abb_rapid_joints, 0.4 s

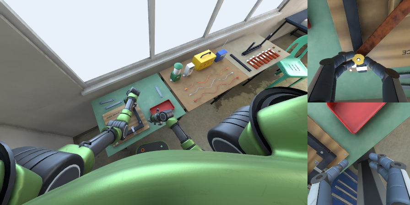R joints -22 -22 110 33 -63 122, 323 -68 950, 0 0 -100, -32 -95 0, 49, tips 0 -34 145, 12 33 147, -12 33 147. L joints -19 21 55 -34 -91 -64, 542 124 897, 0 -4 -100, -6 100 -4, 19, tips 0 20 145, 12 -18 146, -12 -16 146. Torso joints 842. Base. Camera 94 -12 1827, 43 -8 -90, -18 -98 0
T_ROB_R: MoveAbsJ [-21.5,-22.3,110.4,33.2,-63.5,121.7], vmax, fine, tool0;
T_ROB_R: g_MoveTo 49.4;
T_ROB_R: Set_thumb [0.0,-33.8,145.2];
T_ROB_R: Set_index [11.5,32.8,146.7];
T_ROB_R: Set_middle [-11.5,32.8,146.7];
T_ROB_L: MoveAbsJ [-18.7,20.7,54.6,-34.4,-91.1,-63.5], vmax, fine, tool0;
T_ROB_L: g_MoveTo 19.4;
T_ROB_L: Set_thumb [0.0,19.5,145.0];
T_ROB_L: Set_index [11.5,-17.7,146.3];
T_ROB_L: Set_middle [-11.5,-16.2,146.1];
Set_torso [842.5];
Set_base [0.0,0.0,0.0];

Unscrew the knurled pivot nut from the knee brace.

T_ROB_R: MoveAbsJ [-21.5,-22.4,110.4,33.2,-63.5,121.6], vmax, fine, tool0;
T_ROB_R: g_MoveTo 49.8;
T_ROB_R: Set_thumb [0.0,-34.0,145.2];
T_ROB_R: Set_index [11.5,33.0,147.4];
T_ROB_R: Set_middle [-11.5,33.0,147.4];
T_ROB_L: MoveAbsJ [-18.2,22.7,51.8,-31.5,-95.2,-55.7], vmax, fine, tool0;
T_ROB_L: g_MoveTo 3.6;
T_ROB_L: Set_thumb [0.0,-8.4,131.6];
T_ROB_L: Set_index [11.5,2.4,138.2];
T_ROB_L: Set_middle [-11.5,2.6,138.0];
Set_base [0.1,0.0,0.0];
